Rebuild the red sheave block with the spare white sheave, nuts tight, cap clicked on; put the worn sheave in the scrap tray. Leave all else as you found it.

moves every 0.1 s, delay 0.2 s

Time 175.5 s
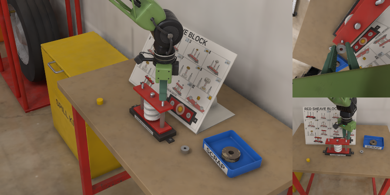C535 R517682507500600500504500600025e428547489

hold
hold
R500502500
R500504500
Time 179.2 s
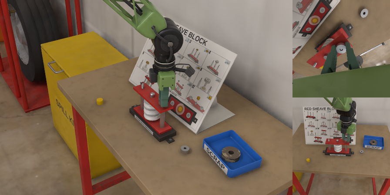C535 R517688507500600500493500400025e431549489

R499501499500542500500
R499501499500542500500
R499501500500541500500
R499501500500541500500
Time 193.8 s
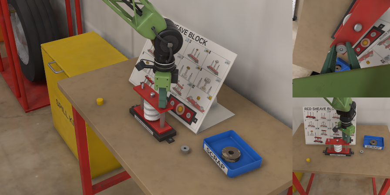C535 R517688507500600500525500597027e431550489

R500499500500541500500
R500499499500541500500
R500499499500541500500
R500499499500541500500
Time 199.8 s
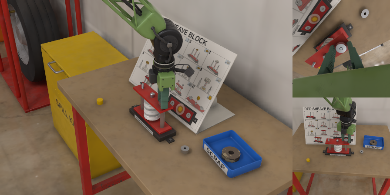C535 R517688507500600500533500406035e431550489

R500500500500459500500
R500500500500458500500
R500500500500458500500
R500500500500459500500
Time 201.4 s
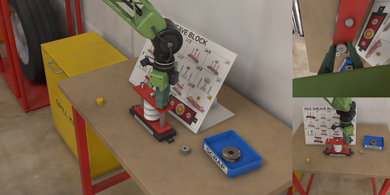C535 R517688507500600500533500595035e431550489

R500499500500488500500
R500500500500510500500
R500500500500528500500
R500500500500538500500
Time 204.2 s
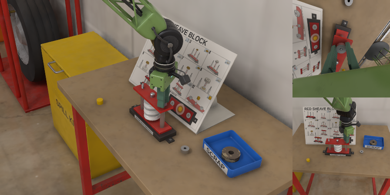C535 R517688507500600500437500422025e431550489

R499500500500541500500
R499500500500541500500
R499500501500541500500
R499500501500541500500
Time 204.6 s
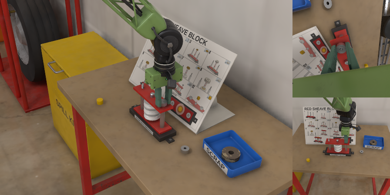C535 R517688507500600500406500465025e431550489

R499500501501540500500
R499500501501540500500
R499500501500541500500
R499500501500541500500
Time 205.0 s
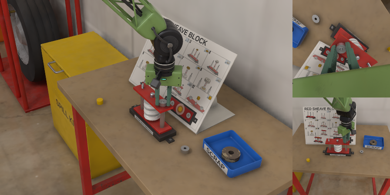C535 R517688507500600500405500532025e431550489

R500500501500541500500
R500500500500541500500
R500500500500540500500
R500500501500529500500
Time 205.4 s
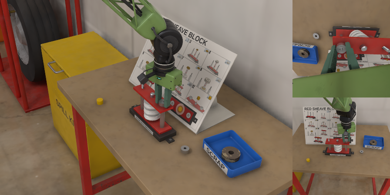C535 R517688507500600500435500576025e431550489

hold
hold
R500500500500500500500
hold
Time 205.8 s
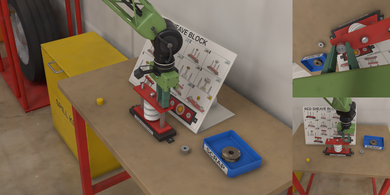C535 R517688507500600500456500590025e431550489

R500500500500499500510
R500500500500488500500
R500500500500471500500
R500500500500461500500
R500500500500459500500
R500500500500459500500
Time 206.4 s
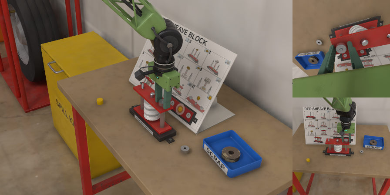C535 R517688507500600500428500569035e431550489

R500500500500458500500
R500500500500458500500
R500500500500459500500
R500500500500459500500
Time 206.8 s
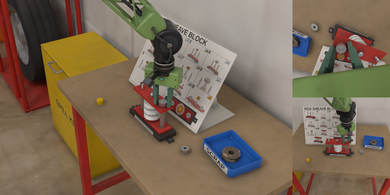C535 R517688507500600500401500514035e431550489

R500500500500459500500
R500500500500459500500
R500500500500458500500
R500500500500458501500
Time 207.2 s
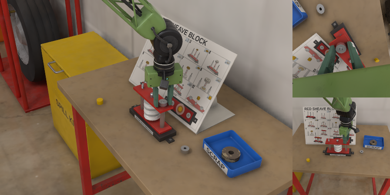C535 R517688507500600500407500462035e431550489

R500500500500459501500
R500500500500459500500
R500500500500458500500
R500500500500458500500
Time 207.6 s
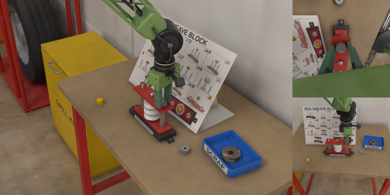C535 R517688507500600500453500412035e431550489

R500501500500459500500
R500500500500459500500
R500499500500459500500
R500500500500459500500
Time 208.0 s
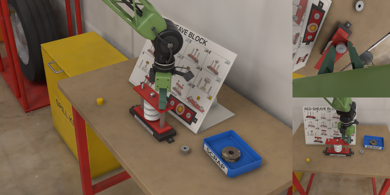C535 R517688507500600500506500400035e431550489

R500500500500458500500
R500500500500458500500
R500500500500459500500
R500500500500459500500
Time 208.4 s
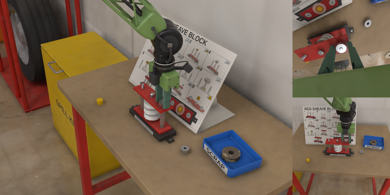C535 R517688507500600500563500422035e431550489

R500500500500459500465
R500500500500473500500
R500500500500492500500
R499500500500502500500
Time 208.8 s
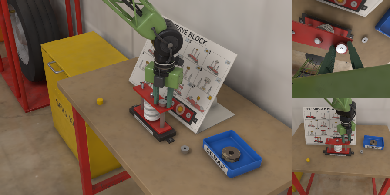C535 R517688507500600500595500470028e431550489

hold
hold
R499500500500518500500
R499500500500535500500
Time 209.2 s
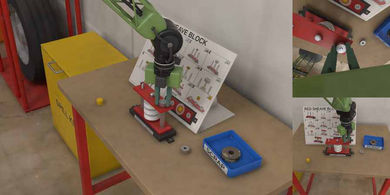C535 R517688507500600500596500471025e431550489

R499500500500542500500
R499500500500543500500
R499500500500543500500
R499500500500543500500
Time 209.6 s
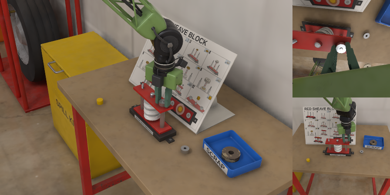C535 R517688507500600500572500430025e431550489

R499500500500543500500
R499500500500543500500
R499500500500543500500
R499500500500543500500
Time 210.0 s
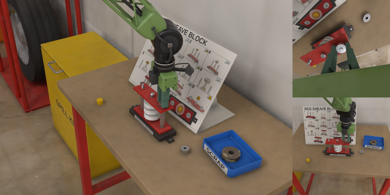C535 R517688507500600500517500401025e431550489

R499500500500543500500
R499500500500543500500
R499500500500543500500
R499500500500543500500
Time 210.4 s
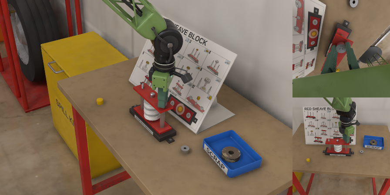C535 R517688507500600500456500410025e431550489

R499500500500543500500
R499500500500542500500
R499500500500538500500
R499500500500532500500
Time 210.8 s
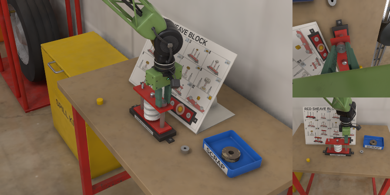C535 R517689507500600500409500459025e431550489

R499500500500529500500
R499500500500529500500
R499500500500529500500
R499500500500529500500
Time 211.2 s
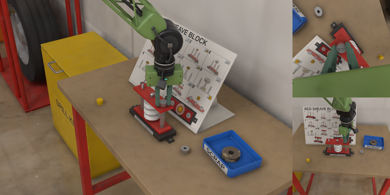C535 R517689507500600500400500502025e431550489

R499500499500529500500
R499500499500529500500
R499500500500529500500
R499500500500529500500
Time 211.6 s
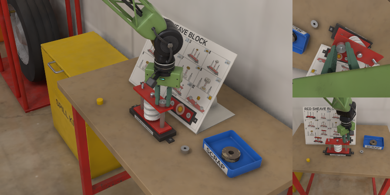C535 R517689507500600500409500541025e431550489

R499500500500524500500
R500500500500498500500
hold
hold
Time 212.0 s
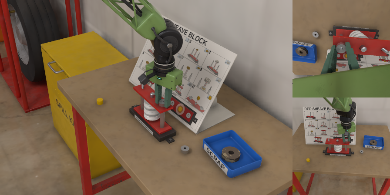C535 R517689507500600500422500563026e431550489

hold
hold
R500499500500499500512
hold
hold
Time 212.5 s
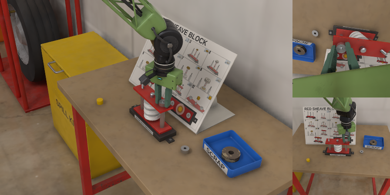C535 R517689507500600500418500557026e431550489

hold
hold
hold
R500490500500498500500
R501480499500493500500
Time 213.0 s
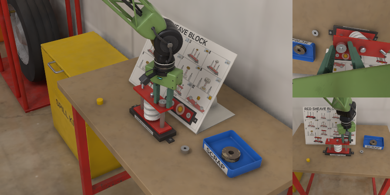C535 R517688507500600500418500557037e431550489

R503478495500481500500
R507486490500470501500
R511496486500465500500
R513503484500464500500
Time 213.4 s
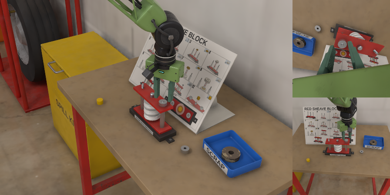C535 R519681504500600500404500527037e429547487

R513509484500463500500
R513512484500463500503
R511513484500464500500
R510514486500464500500
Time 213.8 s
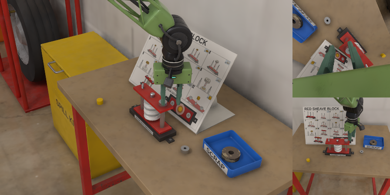C535 R524684497500600500404500473040e433551483

R510515487500464500500
R510516487500464500500
R510518487500464500500
R509518487500463500500
